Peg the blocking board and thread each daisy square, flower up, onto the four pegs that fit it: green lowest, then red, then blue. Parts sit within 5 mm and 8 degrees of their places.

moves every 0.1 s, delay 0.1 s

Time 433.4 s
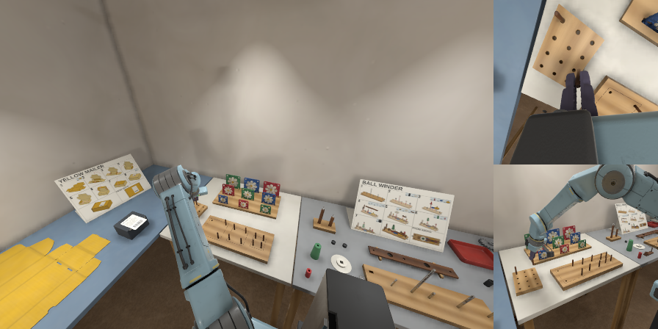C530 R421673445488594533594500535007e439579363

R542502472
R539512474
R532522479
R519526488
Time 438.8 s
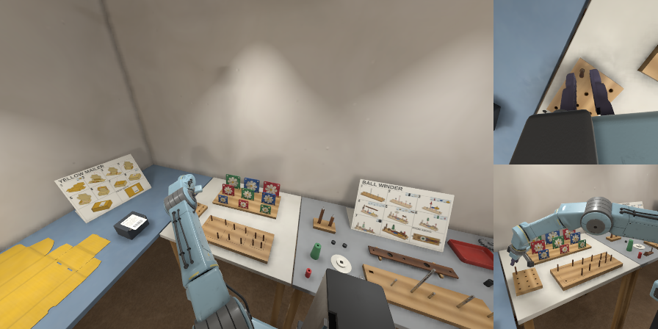C530 R404683467484588544594499535020e436610372

R501518501500500501500
R502518501
R502515500
R502510501
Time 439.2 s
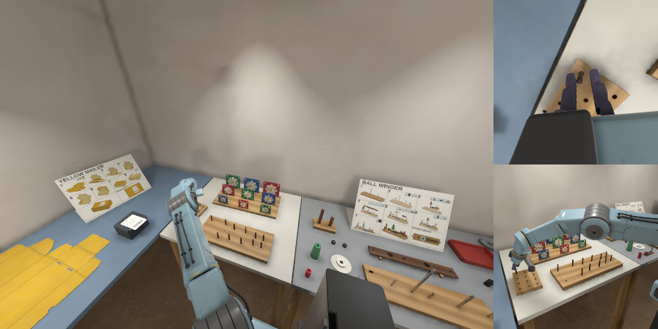C530 R404691468483588544594500535020e436615373

hold
hold
hold
R500500500500500500480
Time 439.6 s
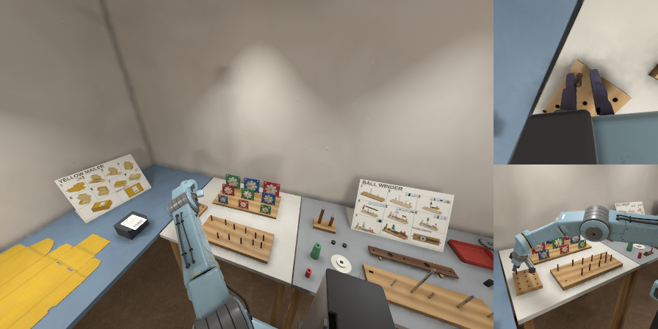C530 R405692468483588544594500535020e437617374

hold
hold
hold
hold
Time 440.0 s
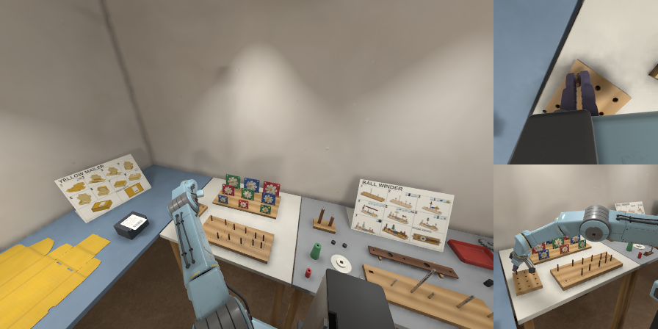C530 R405692468483588544594500535007e437617374

hold
hold
R500498500
R500494500
R500488500
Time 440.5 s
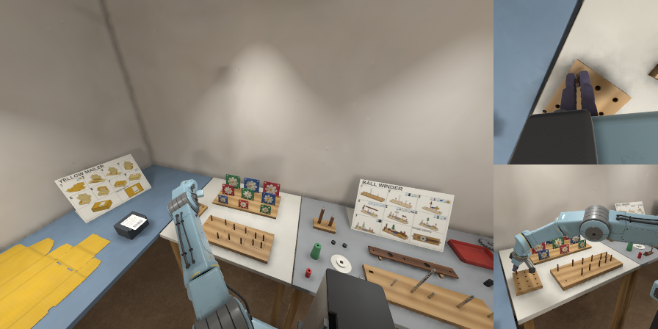C530 R405692468483588544594500535007e437617374

R500484498500500499500
R504483491501501498500
R510486482501502498500
R514488474501502498500
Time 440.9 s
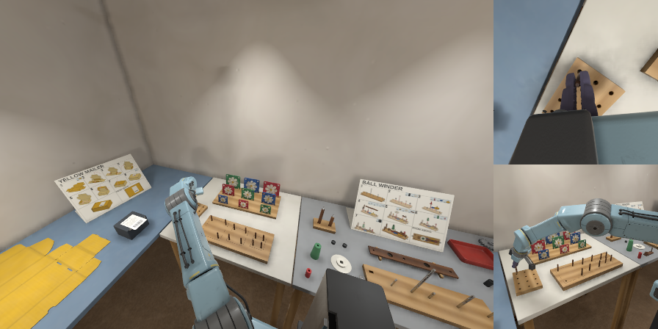C530 R406686466485588545594499534007e435609372

R517491468501502497500e491457481
R520492462502502497500
R523493457502502498500
R525495453501501499500
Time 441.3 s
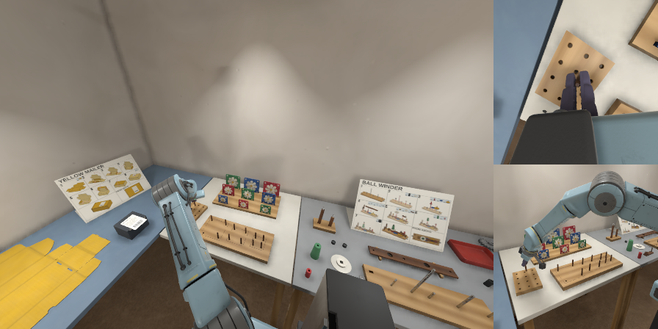C530 R413682453489587547595495531007e433590364

R526496450
R526498449500499500500
R525499450499499501500
R523501454498498502500
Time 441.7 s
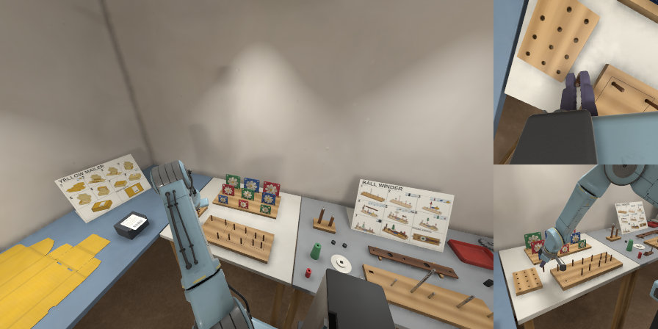C530 R424680431490587549595494531007e442571359

R520502457498498503500
R518504464497498503500
R514505471497498503500
R508508483498498502500
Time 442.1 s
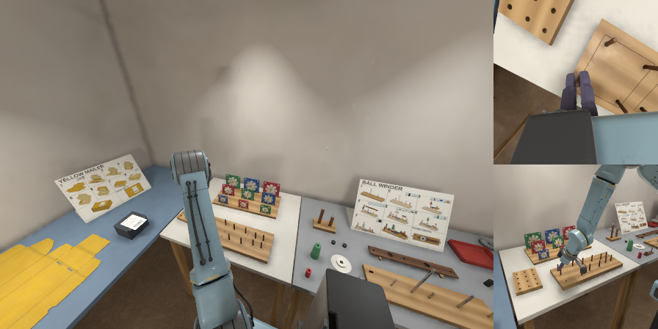C530 R434681412486588546594498533007e458562360

R503510494
R500508499
hold
R500501500
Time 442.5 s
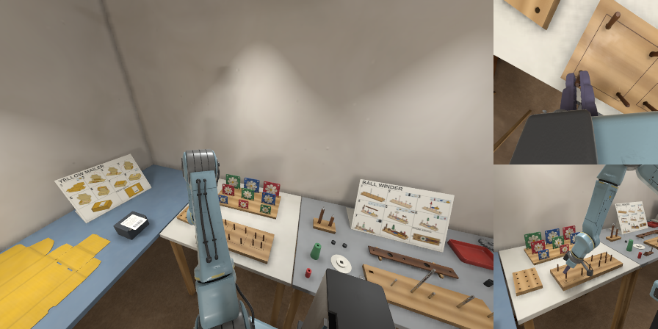C530 R436684408484588544594500535007e463563362

hold
hold
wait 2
R500503500
R501505500
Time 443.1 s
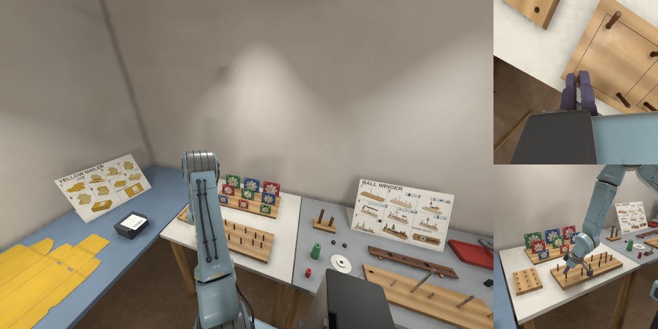C530 R436684408484588544594500535007e463563362

R501506500
R500506500
R500506500
R500505500
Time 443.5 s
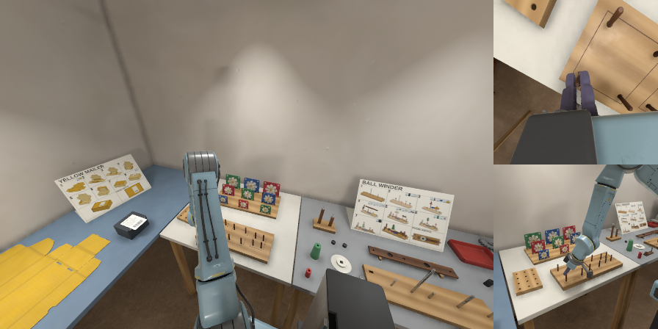C530 R436687408484588544594500535007e463565364

R500505500
R500506500
R500506500
R500506500
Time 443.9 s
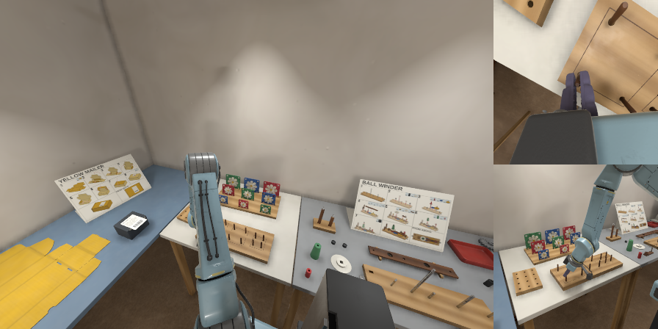C530 R436689408484588544594500535007e463567365

R500505500
R500505500
R500505500
R500504500
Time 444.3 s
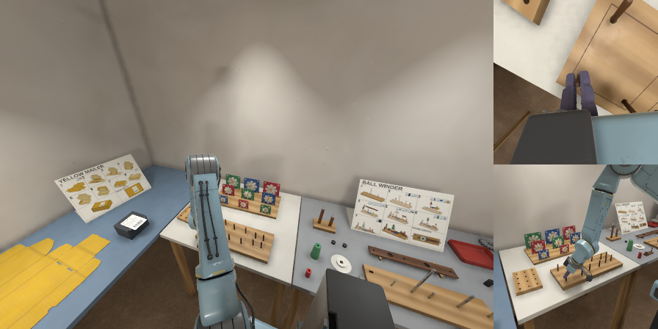C530 R436692408484588544594500535007e463569367

hold
R500500500
hold
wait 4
R500500500500500500523
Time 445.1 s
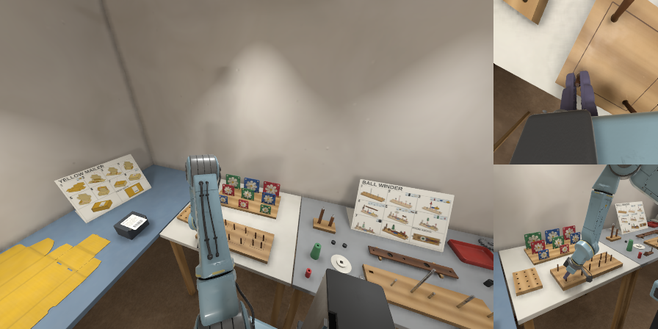C530 R436692408484588544594500535007e463570367

hold
hold
hold
hold
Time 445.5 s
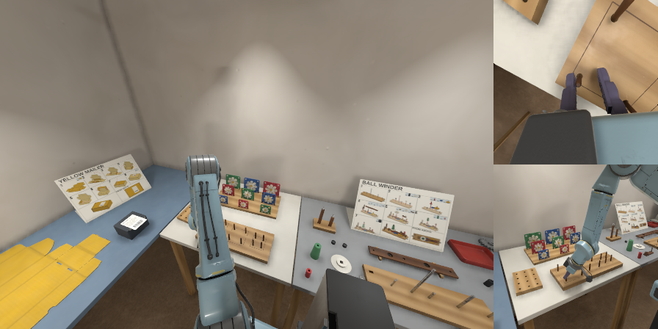C530 R436692408484588544594500535030e463570367

hold
R500497500
R498491499
R498482499
R498474499
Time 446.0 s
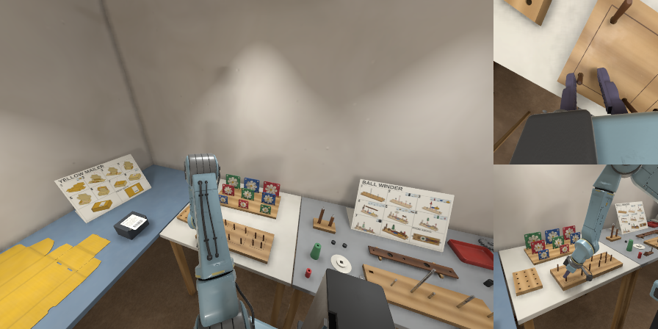C530 R435689407484588544594500535030e462568366

R503470502499503501500
R511474506497508501500
R520479510496513502500
R526483513495518503500
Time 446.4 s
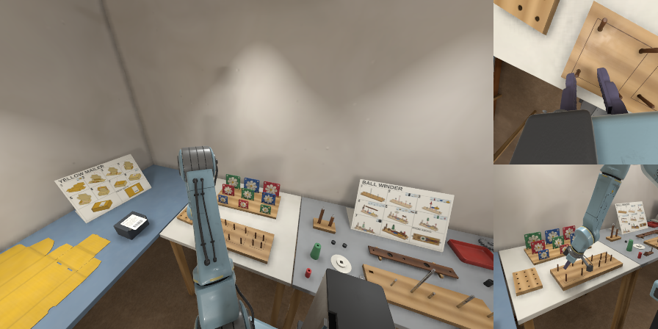C530 R438678409486589543596502527030e462559358

R534487516493522504500
R539490519492525505500
R543493521492527506500
R547495522492529506500
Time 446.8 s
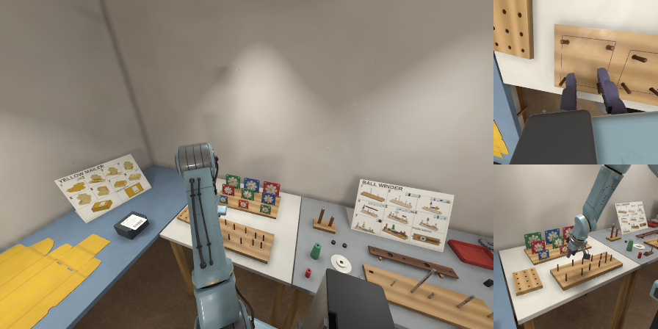C530 R454672416494593537599510492030e463555355

R550498522492531506500
R551500523492533506500
R552501524492534506500
R553503524492534506500
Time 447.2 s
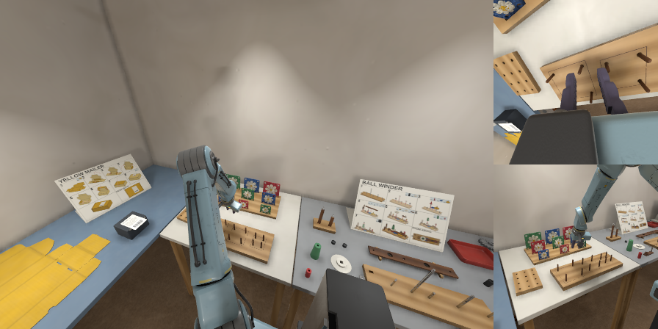C530 R475671427500596527583515446030e462560360

R553504523493534506500
R552505522493534505500
R549505521493533505500
R548506521493532504500
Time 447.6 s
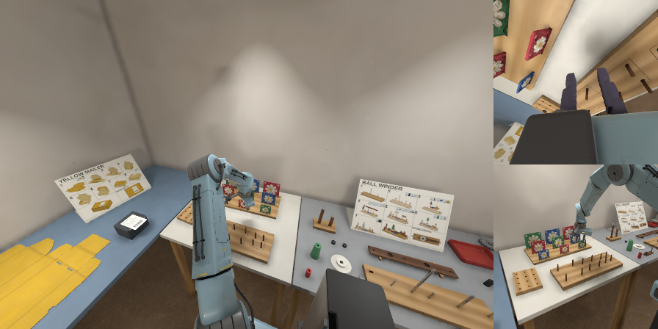C530 R498673437503599515543512411030e465573370

R547507520494532504500
R542508518495530504500
R538508516495526503500
R533509514496523502500
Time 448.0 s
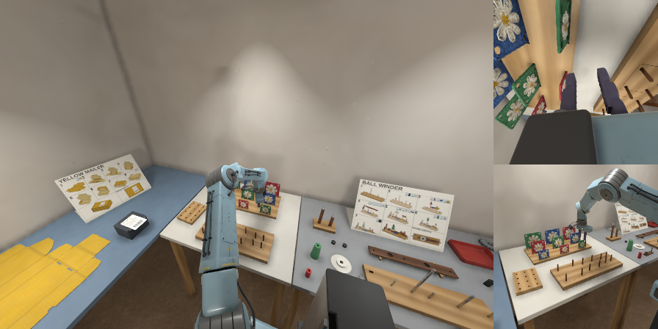C530 R517676445502600504497504400030e476589380

R527510511497520501500
R521510508498516501500
R514510505499510501500
R506510502
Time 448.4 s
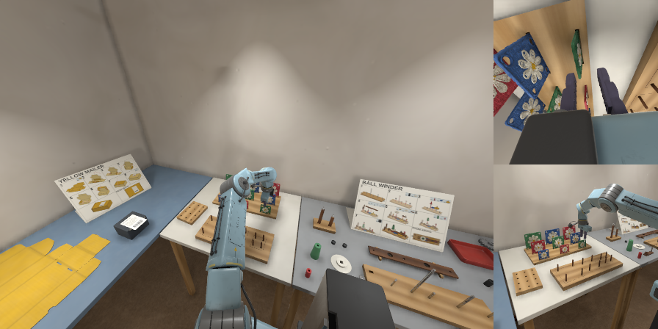C530 R528680450500600499470499405030e487602384

R501508501
hold
R500501500
hold
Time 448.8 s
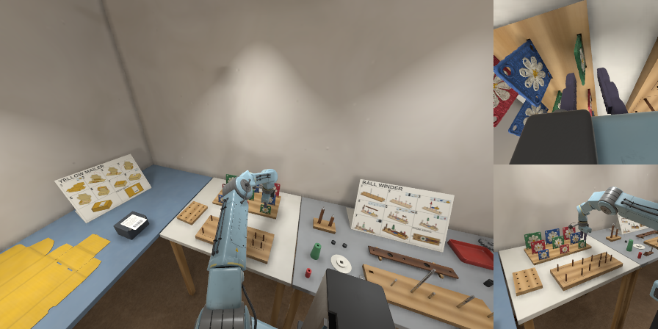C530 R529683450500600499468499405030e489606385

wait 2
R499506501
R497512501501500500500
R497515499
R498513496
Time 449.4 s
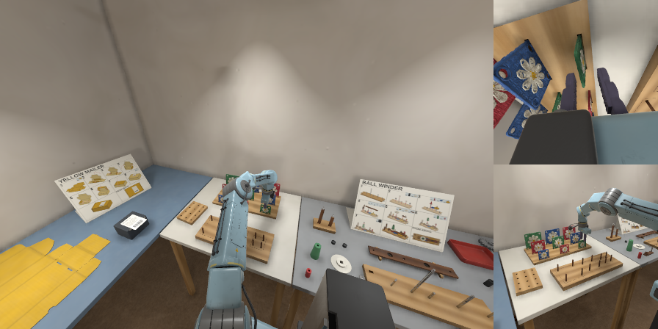C530 R528685450500600500468500405030e489607385

R498509494
R498504493
R498501495
hold
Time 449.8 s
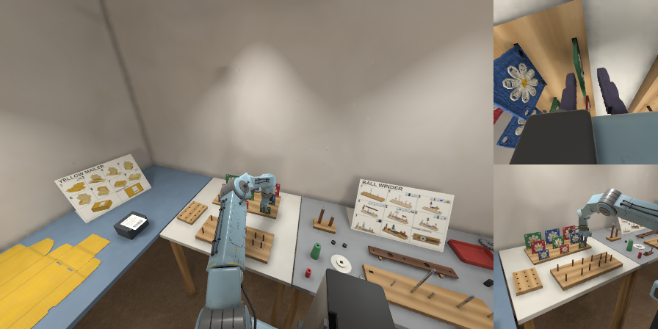C530 R527689448500600500468500405030e487607385

hold
hold
hold
R500500500500500500470
hold
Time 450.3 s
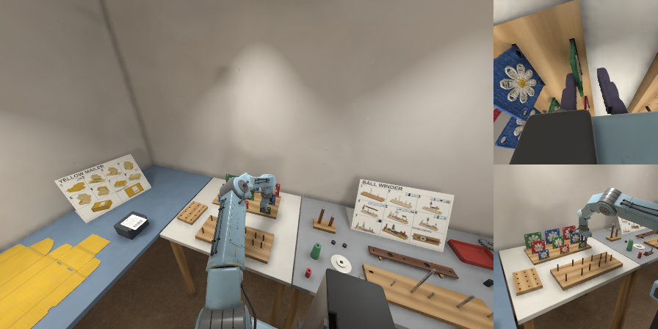C530 R527689448500600500468500405030e486607385

hold
hold
hold
hold
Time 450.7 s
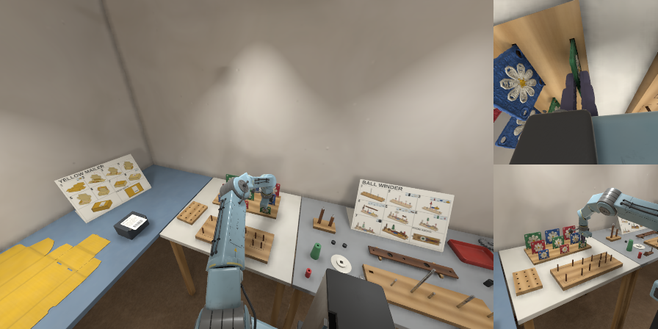C530 R527689448500600500468500405006e486606385

R501500498
R503500494500499500500
R506500488
R508500482499499500500
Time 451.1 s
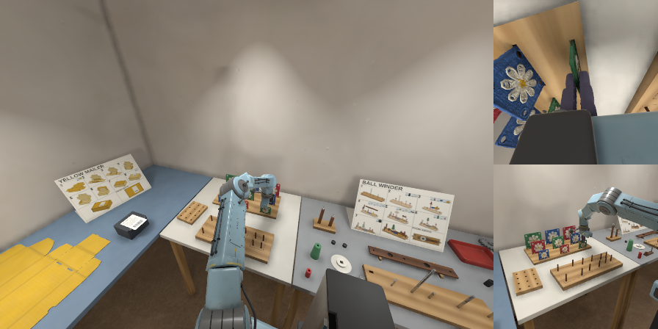C530 R528689447500600501469501405006e486605385

R511500478498498499500
R513500475
R514501472
R514501472
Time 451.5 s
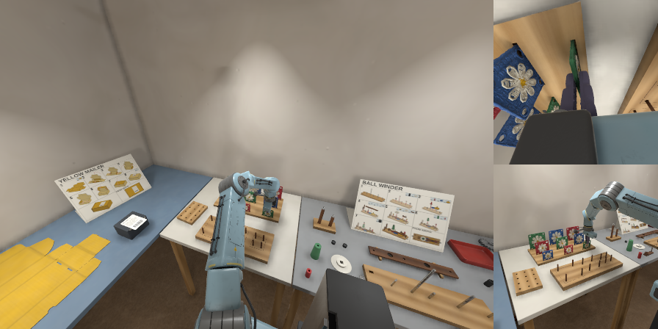C530 R531689439499600501470501405006e486599383

R513500472
R513500472
R513500472499500500500
R513500473
